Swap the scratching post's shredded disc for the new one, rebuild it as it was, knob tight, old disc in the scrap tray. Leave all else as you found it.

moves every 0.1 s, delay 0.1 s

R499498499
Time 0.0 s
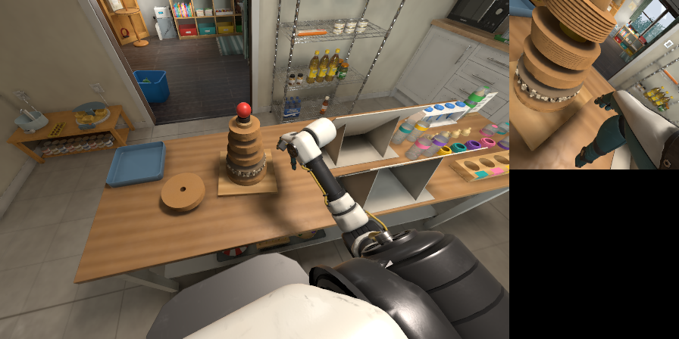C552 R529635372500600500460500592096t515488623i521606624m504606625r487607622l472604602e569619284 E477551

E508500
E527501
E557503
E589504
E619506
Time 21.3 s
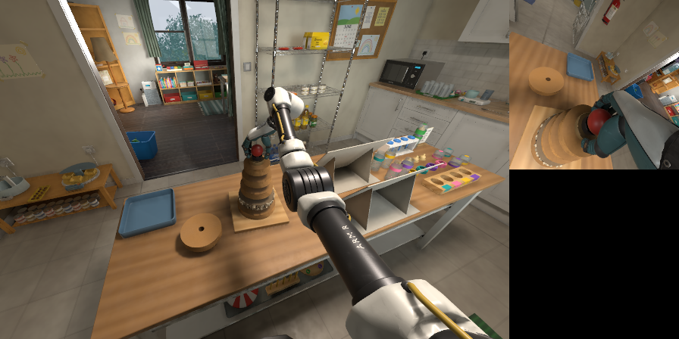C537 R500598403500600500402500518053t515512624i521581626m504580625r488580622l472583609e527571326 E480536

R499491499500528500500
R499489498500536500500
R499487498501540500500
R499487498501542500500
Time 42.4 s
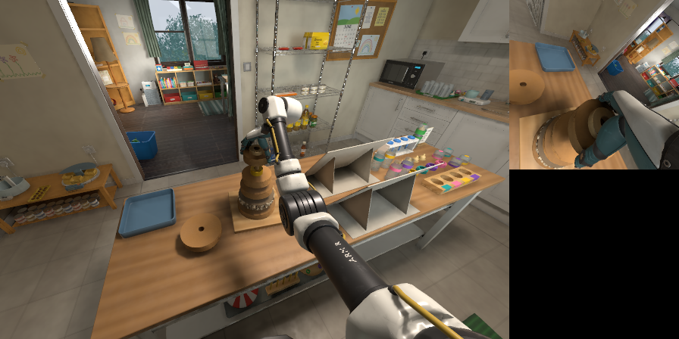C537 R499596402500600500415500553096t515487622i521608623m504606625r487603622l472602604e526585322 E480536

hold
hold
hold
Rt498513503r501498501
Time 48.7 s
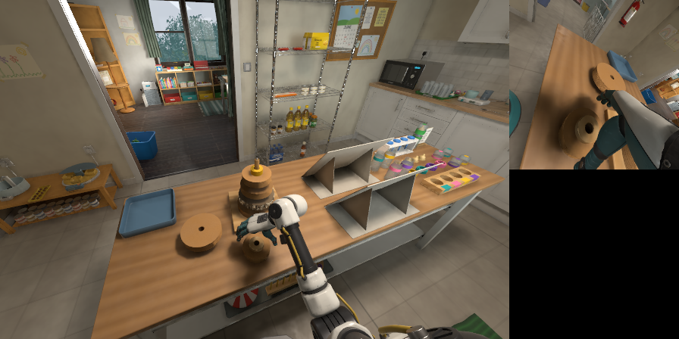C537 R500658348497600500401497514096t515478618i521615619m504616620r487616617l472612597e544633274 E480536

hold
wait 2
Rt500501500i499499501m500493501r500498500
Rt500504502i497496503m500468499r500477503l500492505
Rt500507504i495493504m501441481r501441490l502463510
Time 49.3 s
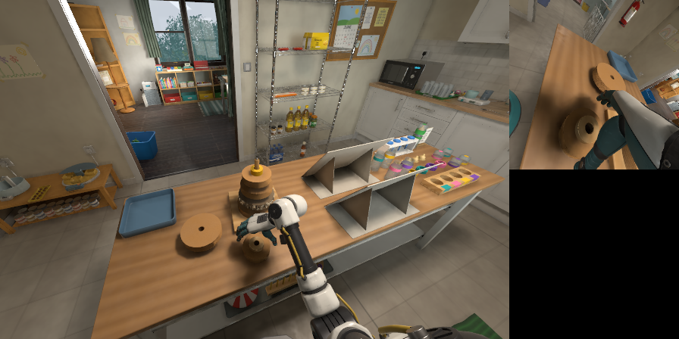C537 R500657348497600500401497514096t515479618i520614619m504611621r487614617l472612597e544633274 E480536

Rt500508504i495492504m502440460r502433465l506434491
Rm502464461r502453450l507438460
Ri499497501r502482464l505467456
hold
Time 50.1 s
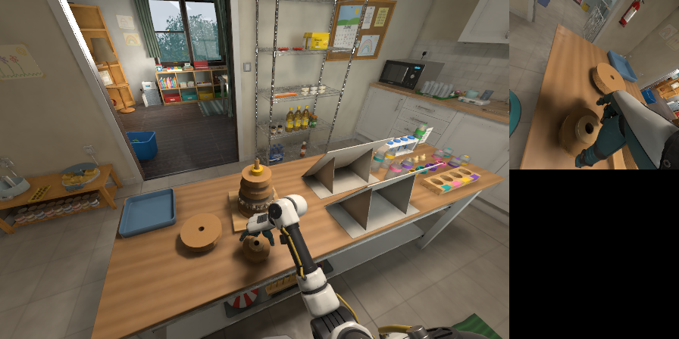C537 R500657348497600500401497514072t515488623i515606624m506543574r490540569l479538562e544633274 E480536

Rr500500498
Rr500500498l500501499
R501498503497503499500t500502501i500498501
R506496511492509498500l500501499
R511494518486516498500t500504502i500496502
R515493521482521497500
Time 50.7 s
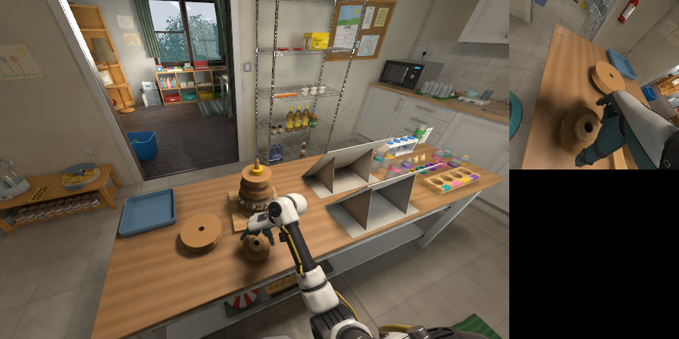C537 R501657349498600496402499518070t515489623i515604624m506543574r490540566l478539560e544632277 E480536

R517493520481523496500t500506501i500495501
R518493518480524496500t500506501i500495501r500501499l501500499
R518493515481524496500t500503500i500497500r500501500l501500500
R519493512481524496500t500501500i500498500
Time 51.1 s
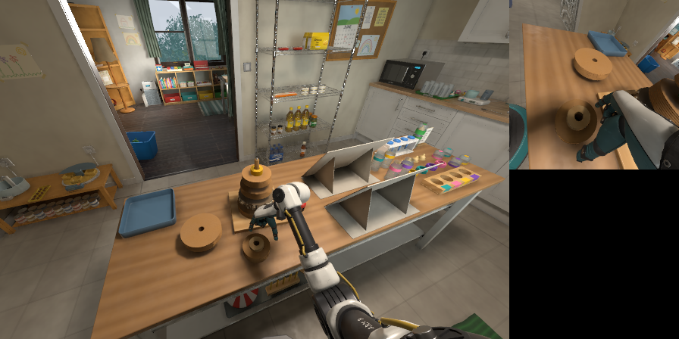C537 R507655356498596473411510544061t515495625i515598626m506543574r490540566l479539560e547628286 E480536

R518494510482524496500t500505501i500494501m500500498r500500499l500500499
R518494509483524497500t500504500i500496500m500501500r500499500l500499500
R516494509483524497500m500500501
R515493509483524497500i500499499m500500501r500500501
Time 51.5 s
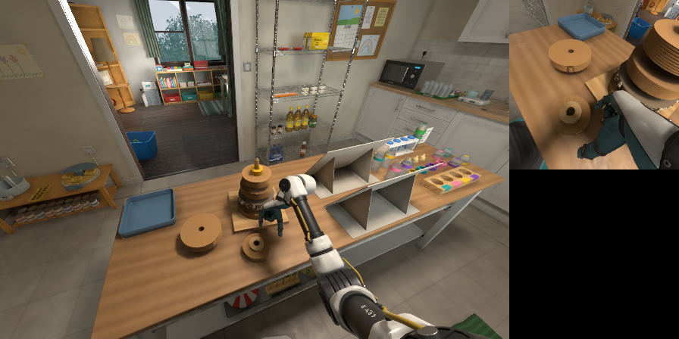C537 R514653360490587452429528565054t515499625i515593626m506544573r490540566l479539559e550623292 E480536

R512492508484525498500t500502499i500497499
R512492509485525499500t500503500i500496500l500501500
R511492509485526500500t500504500i500494500
R510491511485526501500t500505500i500495500
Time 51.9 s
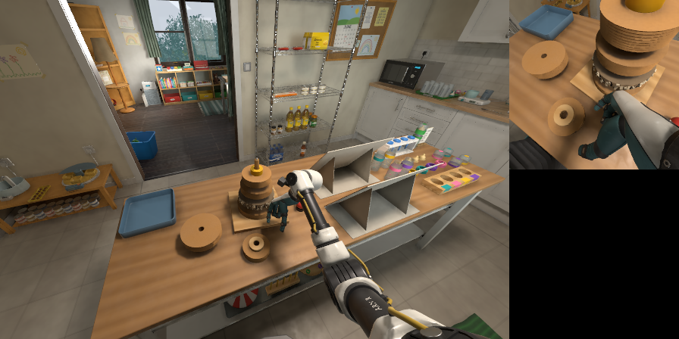C537 R519651363474576440454545576050t515502624i515590625m506544574r490540566l479539560e554620296 E480536

R508491512485526501500i500495500
R507490514485526502500t500504500i500496500
R507490515486526503500t500504500i500495500
R507490517486527503500t500504500i500496500
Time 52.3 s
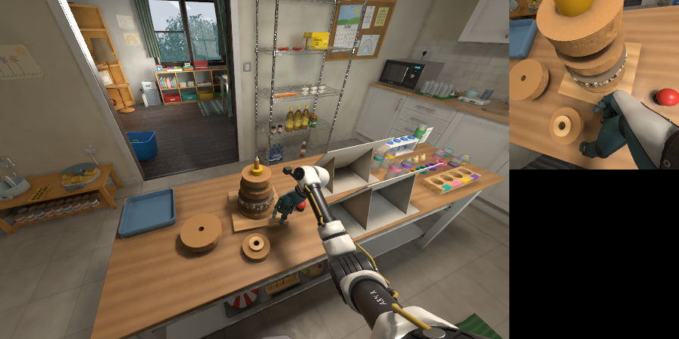C537 R521647368452563438479560577042t515507624i515583625m506544574r490540567l479539560e557616299 E480536

R507490519486527504500t500509500i500495500
R507490522485527504500t500501500i500498500r500500499
R508490523485527505500t500505500i500493500m500500498r500500498l500500498
R508490525485527506500t500503500i499496500m500499500r500500499l501500500
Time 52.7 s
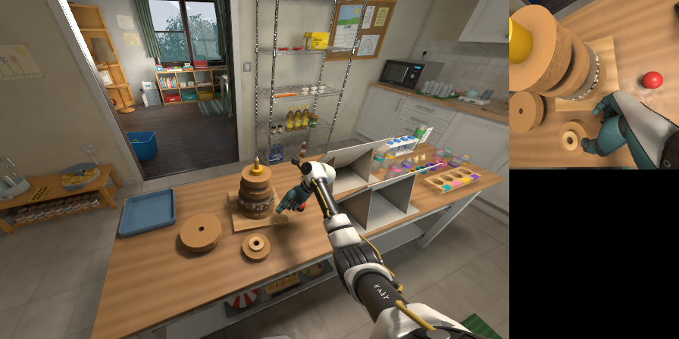C537 R523644376429549449502574567032t515514625i515578625m506544574r490540566l479539560e560612302 E480536

R507491525485527506500i500496500m500500501
R507492525485527507500t500504500i500499500m500500501r500500501l500500501
R505493523484527507500t500501500
R504494522483526508500t500505499i500494499m500500499r500500499l500500499
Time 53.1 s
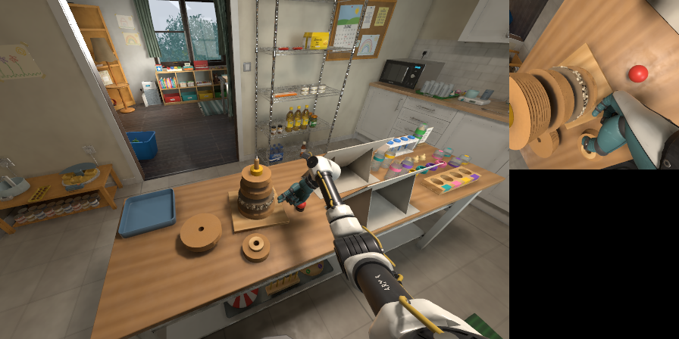C537 R525640387411534469516586548027t515517625i515574625m506543574r490540566l479539560e560607307 E480536

R501495520483525508500t500503500i500499500m500501500r499500500l500499500
R498496518482525508500t500505499i500496499m500501500r500501500l500500499
R495497514482523508500t500500501i500503500m500500501r500500501l500500501
R493498511482521508500t500499500
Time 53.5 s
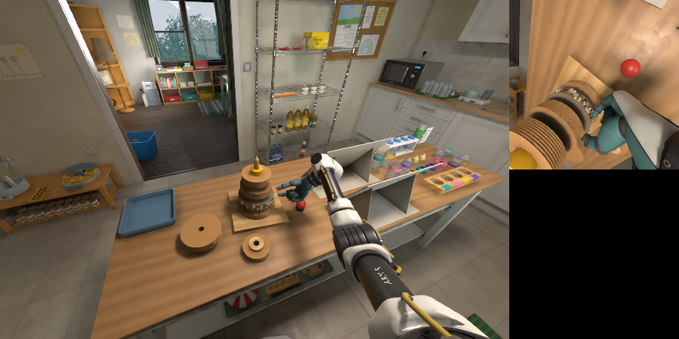C537 R526639396402519494518596521022t515521624i515571625m506544574r490540566l478539559e559603310 E480536

R493498507486516506500
R495498504492510503500
hold
hold
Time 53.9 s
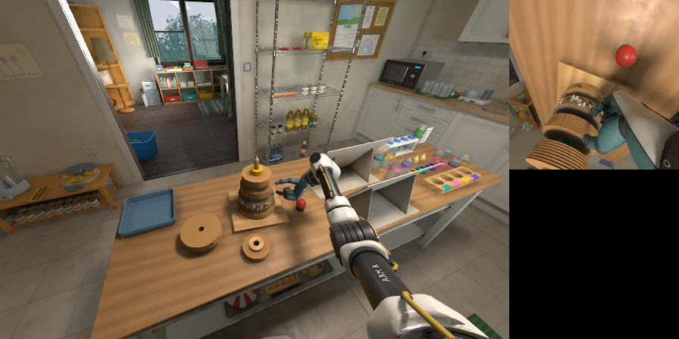C537 R524638401402512513512599499023t515520624i515573625m506543575r490540566l478539560e557602312 E480536

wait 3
R500498498
R500498497
hold
hold
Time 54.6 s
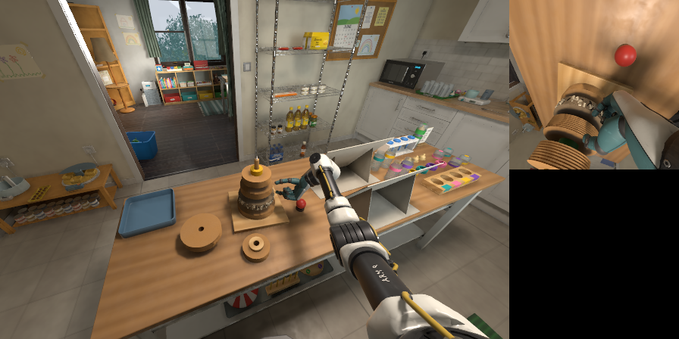C537 R524638400402512514512599498024t515520624i515573625m506543575r490540566l478539560e558602311 E480536

R499497498
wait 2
R494496499
R489495500
R485496500
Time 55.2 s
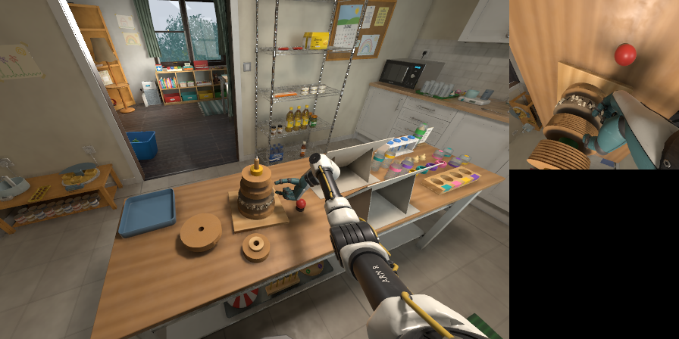C537 R523638400402512514512599498024t515520624i515573625m506543575r490540566l478539560e558602311 E480536

R484497500
R484498500
R485497500
R490498500
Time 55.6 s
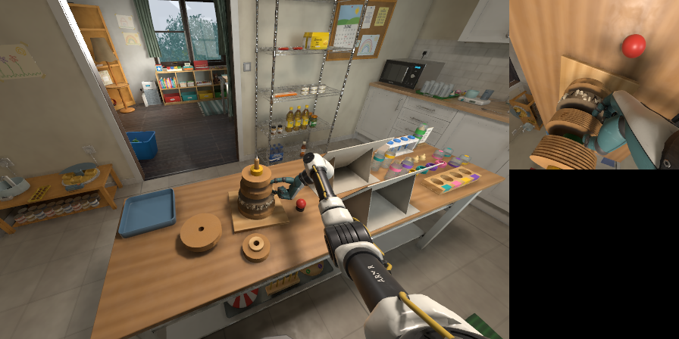C537 R517637401402512514512599499024t515520624i515573625m506543575r490540566l478539560e554603312 E480536

hold
hold
Rt500505500i500497500
hold
Ri500497500
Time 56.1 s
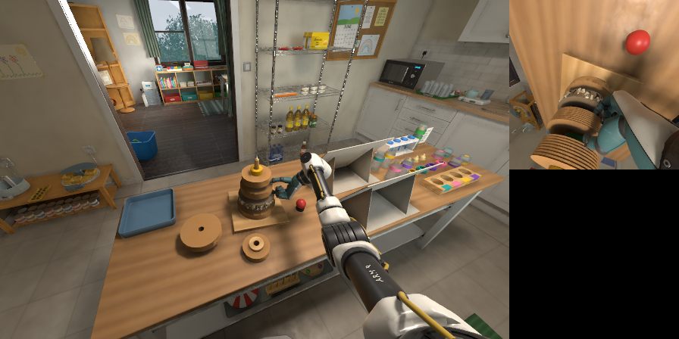C537 R516637401402512514512599499022t515521624i515573625m506543575r490540566l478539560e553603312 E480536

Rt500504500i500497500
Rt500501500i500497500
Rt500498500i499500500
Rt500506499i500495499m500500499r500500499l501500499
Rt501513497i501488497m500500497r500500497l501500497
Rt501519495i502483496
Rm500500497r500500497l501500497
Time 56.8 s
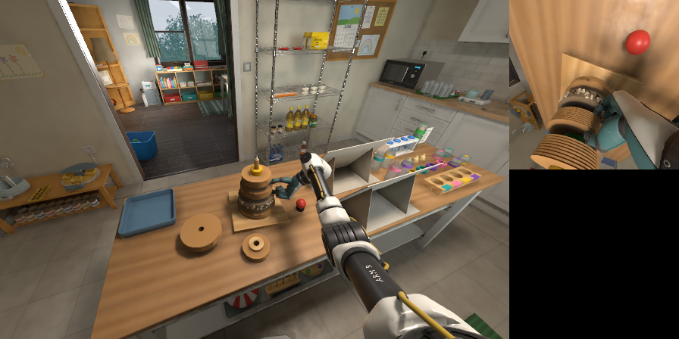C537 R516637401402512514512599499015t515526624i515569625m506543573r490540565l479539559e553603312 E480536

Ri502483495m500500497r500500497l501500497
Rt502517495m500500497r500500497
Rm500500497r500500497l500500498
Rm500500497r500500497l500500498
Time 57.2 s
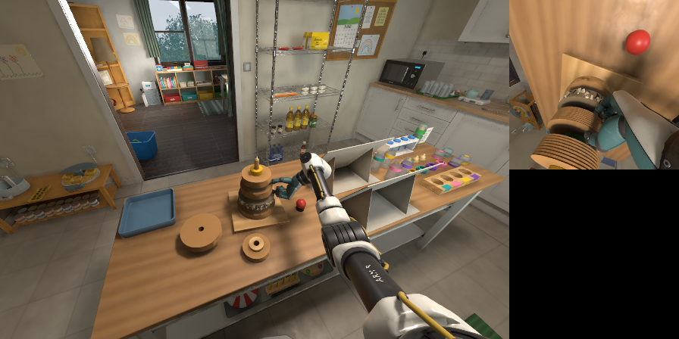C537 R516638401402512514512599498014t515527624i515568625m506544569r490540561l479539555e553603312 E480536

R500494498500500502500
R500487498501500504500m500500497r500501498l500501498
R500476498501500505500
R499465498501500504500
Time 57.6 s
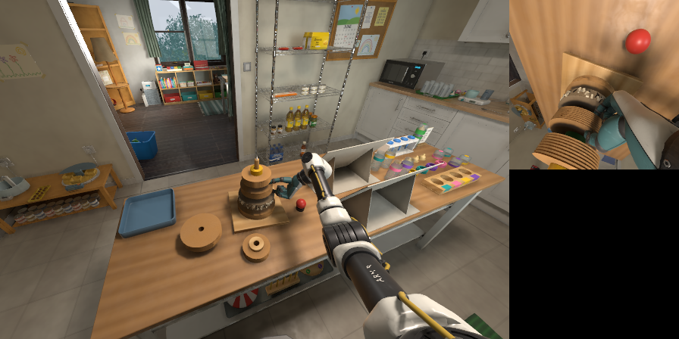C537 R516636401401510514510599499014t515527624i515568625m506544566r491540558l479540553e554603312 E480536

R499456498i503484496m500501498r499501499l500501499
R499450498
R499448498
R499447498t501518495m500501499r500501499l500501499
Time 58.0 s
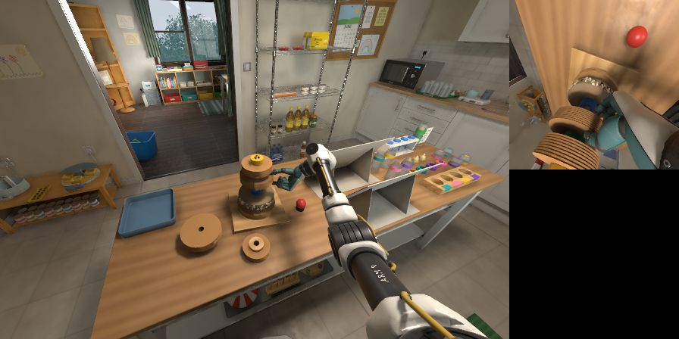C537 R516622401401507514507600499014t515527624i515568625m507544563r490541557l478541552e557602312 E480536

R500447498
R500447498
R499451498t501517495r500502499
R499457498
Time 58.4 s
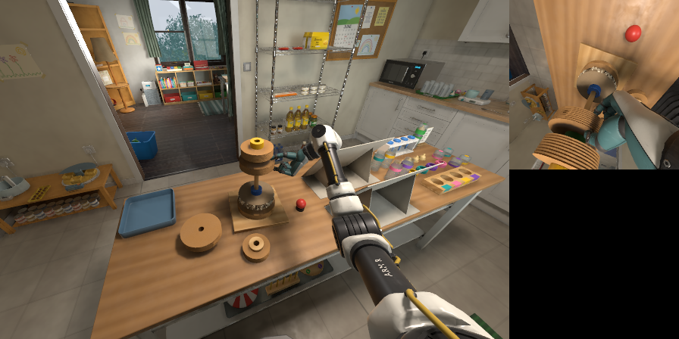C537 R516603401401507514507600499015t515527624i516568625m506545562r490542556l478542551e559597315 E480536

R500469498
R500482499
hold
hold
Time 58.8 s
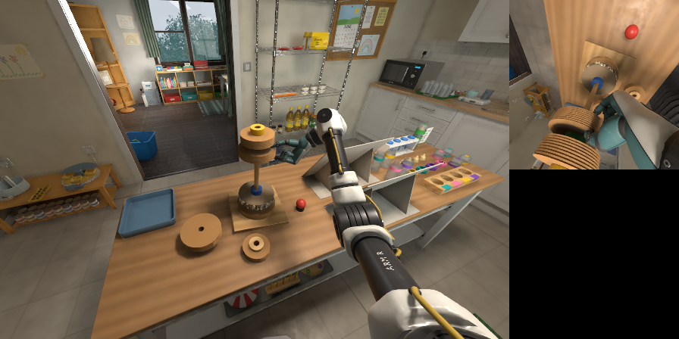C537 R516591401401507514507600499015t515527624i516568625m506545562r490543556l478542551e559592317 E480536

hold
R499498498500500501500
hold
hold
R503494488500498500500
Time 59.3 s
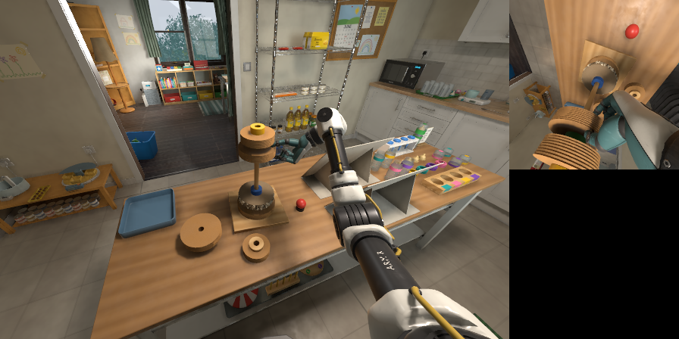C537 R516591401401506514506600499015t515527624i516568625m506545562r490543556l478542551e558592317 E480536

R506490477500495500500
R511489463501491500500
R513494454501488501500
R511508451500486500500
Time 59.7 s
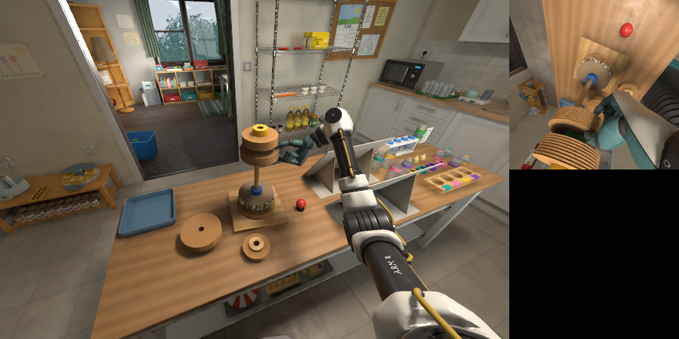C537 R519588392400507507507600500015t515527624i516568625m506545562r490543556l478542551e564593314 E480536

R507523454500485500500
R500538463500486500500
R495547471500487501500
R492552477499490500500
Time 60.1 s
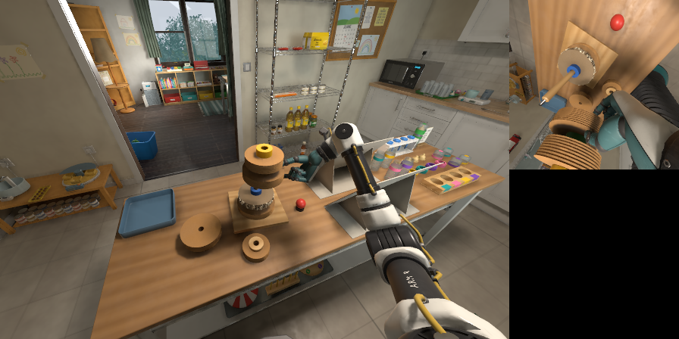C537 R521598376401507490507600501015t515527624i516568625m506545562r490543556l478542551e576598306 E480536

R491553479499491500500
R492553479500493500500
R493553477500494500500
R494552475500496500500
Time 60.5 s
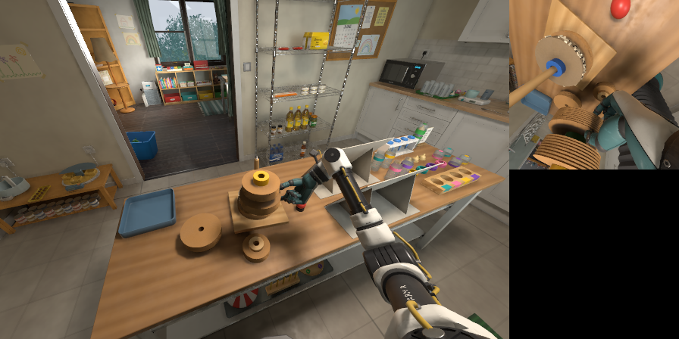C537 R518619368403507478506600501015t515527624i516568625m506545562r490543556l478542551e576607299 E480536

R495551474500497500500
R497551474500497500500
R498552475
R498551481500498500500
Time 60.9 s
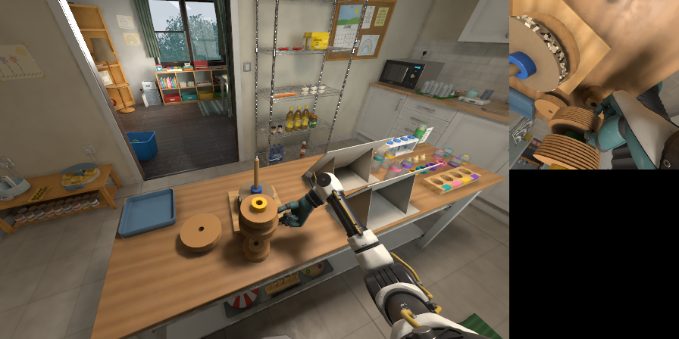C537 R517639359404507474506600501015t515527624i516568625m506545562r490543556l478542551e575615290 E480536

R498549487t503517495
R498540493
R499529497
R499515499
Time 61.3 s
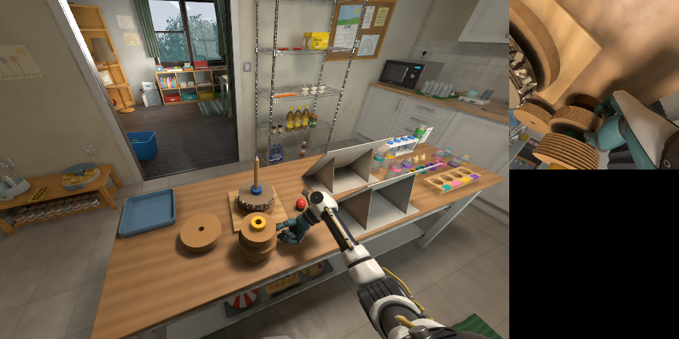C537 R517657354404506473506600501015t516527624i516568625m506545562r490543556l478542551e571621285 E480536

hold
hold
hold
hold
hold
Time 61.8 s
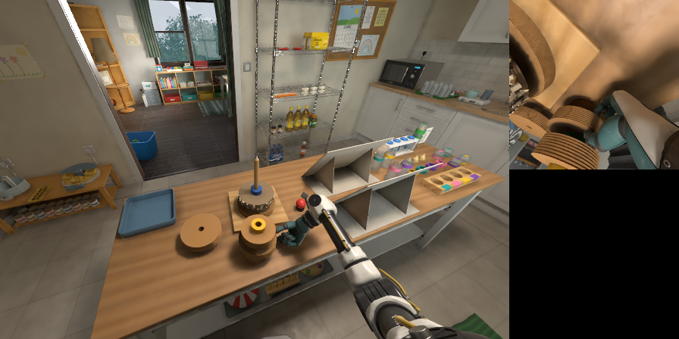C537 R516660354404507473506600501015t516527624i516568625m506545562r490543556l478542551e569622285 E480536

hold
R500499500
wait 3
R499499499500500499500t501513497i501487497
Rt500504499i500496499
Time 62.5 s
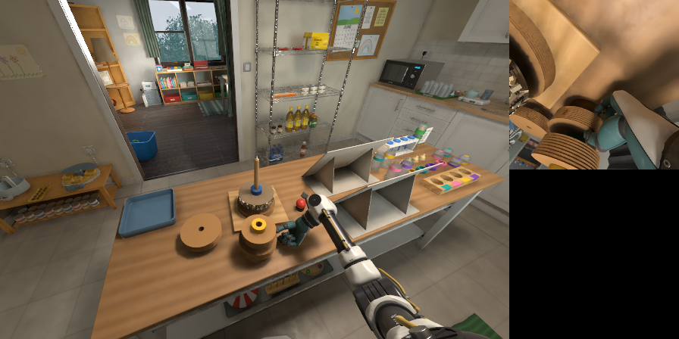C537 R517660355404506473506600501015t516527624i516568625m506545562r490543556l478542551e569622285 E480536

Rt500499500i500501500
Rt500497500i500504500
hold
hold
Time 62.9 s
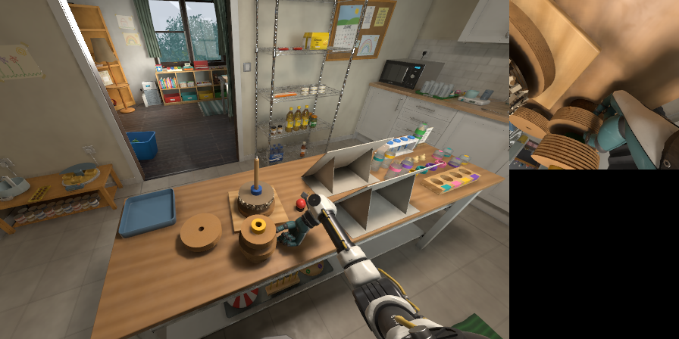C537 R516660355404507473507600501019t515524624i515570625m506545562r490543556l478542551e569622285 E480536

Rt501500500i501500500
hold
R501498500i500499500
R511498503
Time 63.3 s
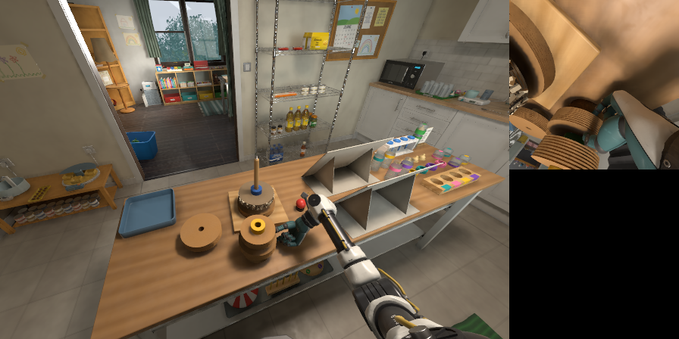C537 R516660355404507473507600501021t516522624i516572625m506545562r490543556l478542551e569622285 E480536

R523498506501500500500t500499499i500501500
R531497511505499499500i500501500
R532494516510497498500t500496500i500503500m500499502r500499501l500499501
R524489522518495496500t499496500i499503500m500499505r500499502
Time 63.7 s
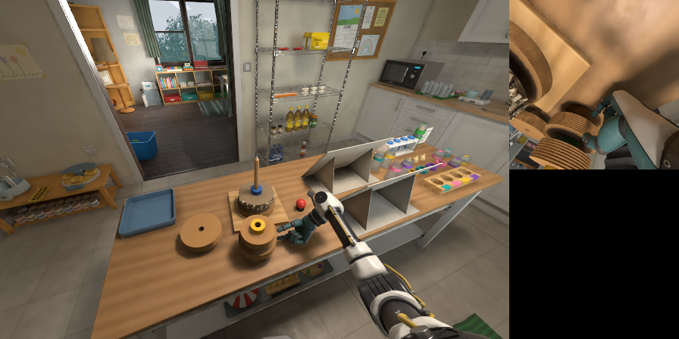C537 R525660358404509472508600505022t516522624i516572625m506545562r490543556l478542551e572619287 E480536

R514485527524493495500t499494500i499505500m500499506r500498506l501498505
R505480532528492494500t499496500m500500506r500499504l501499504
R500477535529492495500t499495500i500505500m500500506r500498507l501499506
R497474537530492495500m500499505r500499505
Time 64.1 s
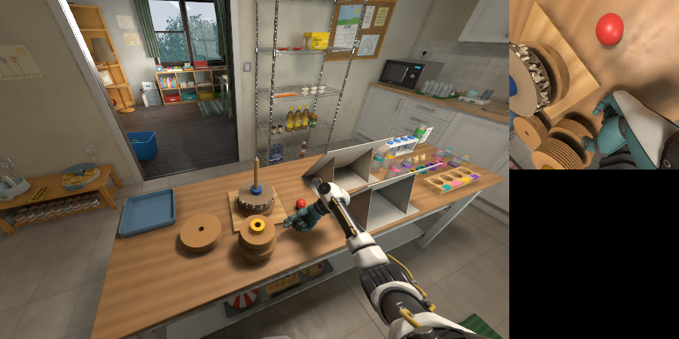C537 R531655369408524468512593536030t515516624i515577625m506544570r490541561l479540555e573615291 E480536

R496472537529492495500t500496500i500505500r500499504l500499504
R496470536529493494500m500500502
R496469534529493493500t500496500i500505500r500500501
R494470532529492493500
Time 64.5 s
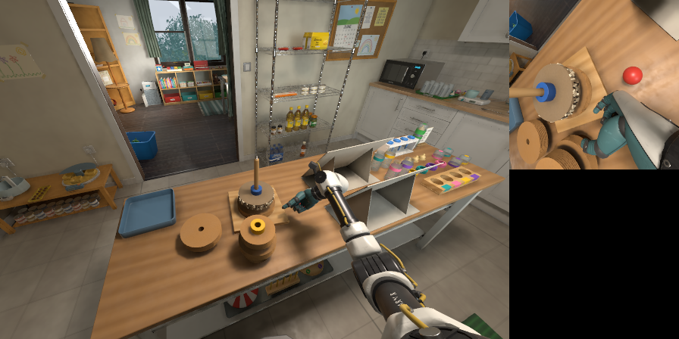C537 R530646383414541471512572569036t515512624i515582625m506543574r490540566l478539560e570613296 E480536

R489471531529491493500t500495500i500504500
R482474530528491494500
R474477528529491494500
R466483525528490494500
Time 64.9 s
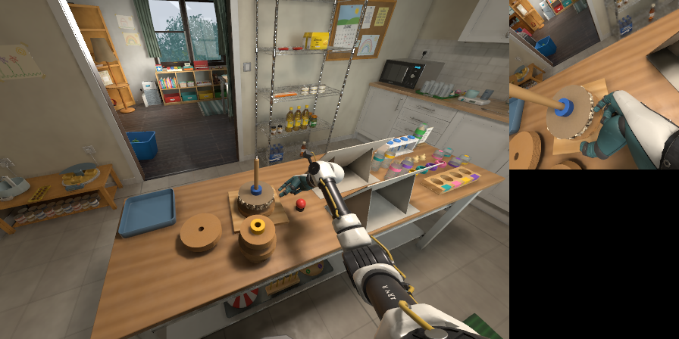C537 R525637395421558480507541591044t515507624i515587625m506544574r490540566l478539560e565611301 E480536

R461489521528490494500
R462496516525491494500
R467501510521492495500
R479502505513495497500
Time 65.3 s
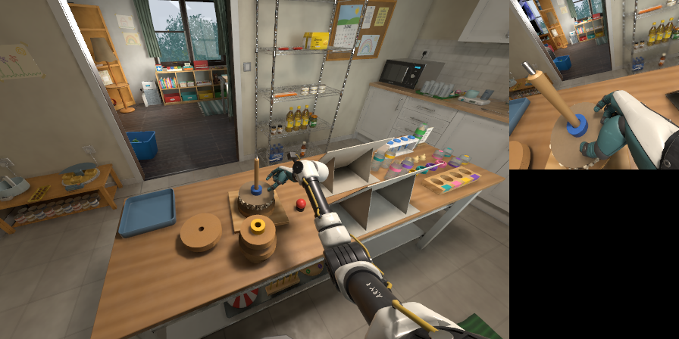C537 R512634404428569492496507600044t515506624i515587625m506544574r490540566l478539560e554613303 E480536

hold
hold
R500498498
hold
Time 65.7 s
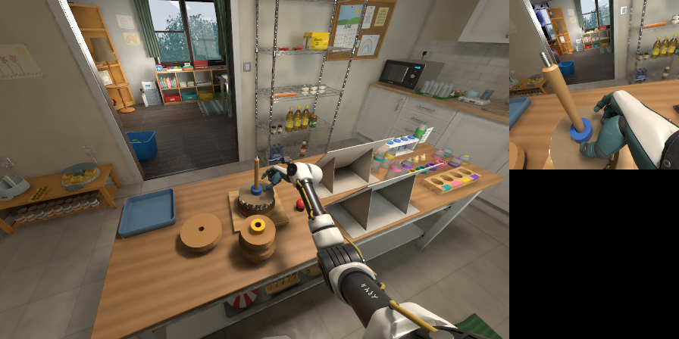C537 R509635405429570495493499600044t515506624i515587625m506544574r490540566l478539560e550614303 E480536

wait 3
R499498498
hold
hold
R495502497
R490507497500500499500
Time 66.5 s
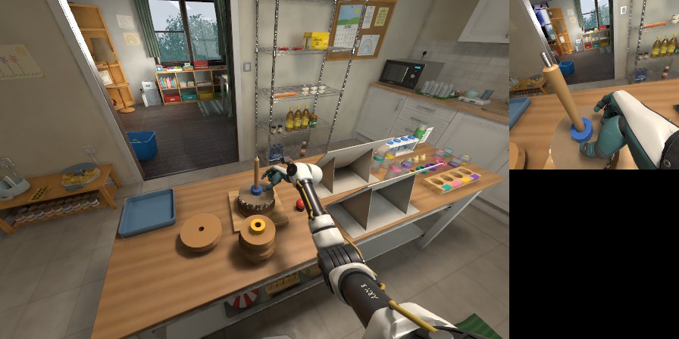C537 R509635405429570495493499600044t515506624i515587625m506544574r490540566l478539560e550614303 E480536

R486511497
R485512497
R485512498
R486512497
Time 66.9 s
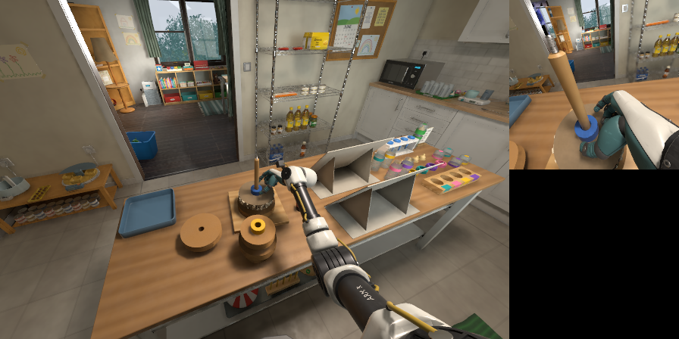C537 R504640404429571495493500600044t515506624i515587625m506544574r490540566l478539560e547616302 E480536

R491507498
hold
R499499499
Rt500507500i500494500
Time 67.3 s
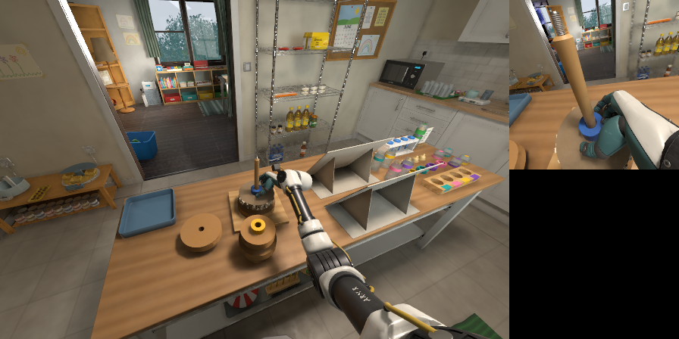C537 R501643404429571495493500600044t515506624i515587625m506544574r490540566l478539560e544617301 E480536

hold
Ri500494500
Rt500504500i500495500
Rt500503500i500495500
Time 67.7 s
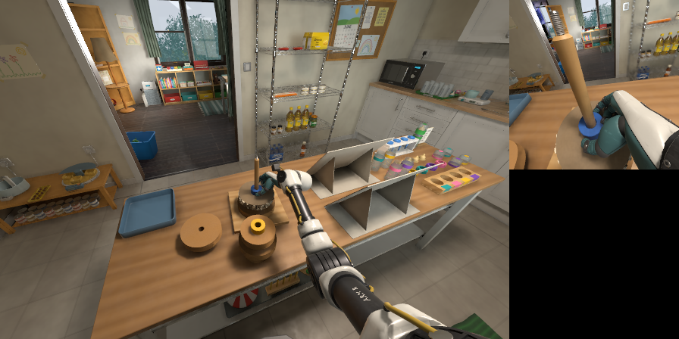C537 R501643404429571495493500600034t515513624i515580625m506544574r490540566l478539560e544617301 E480536

Rt500503500i500495500
Rt500499500i500500501
Rt501504500i501496500m500500499r500500499l500500499
Rt501509499i501492499m500500497r500500497l501500498
Rt501512499i501488498l501501497
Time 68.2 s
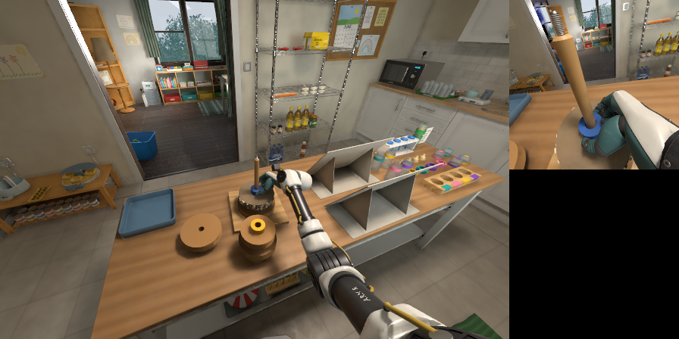C537 R501643404429571495493500600032t515514624i515578626m506544574r490540566l478539560e544617301 E480536

Rm500500497r500500497
Rt500512499i501488498m500500497r500500497l501500497
R499496498m500500497r500500497l500500498
R500486498m500500497r500500497l500500498
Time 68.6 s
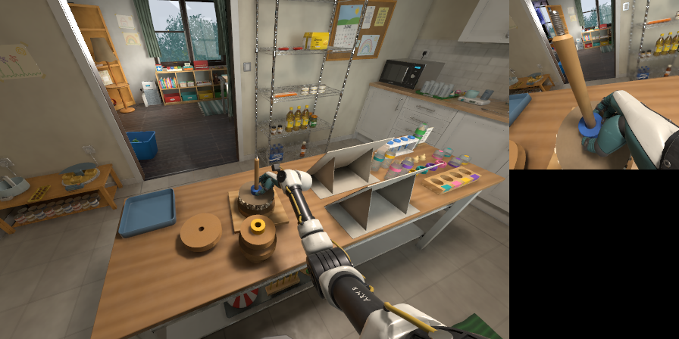C537 R501643404429571495493500600030t515516624i515576625m506544570r490540561l479539556e544617301 E480536

R500475498m500500497r500500497l500500498
R500463499
R499457499t501512498m500500497r500501498l500501498
R499453499
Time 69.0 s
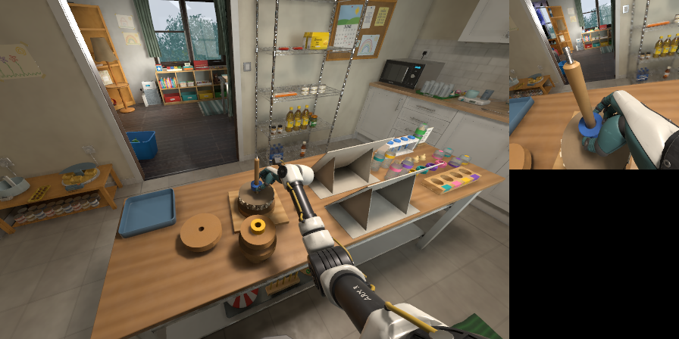C537 R501634404429571495493500600030t514516624i515576625m507544566r491540558l479539553e545616302 E480536

R499454498
R499455498m500501498r499501499l500501499
R499454499
R500454499
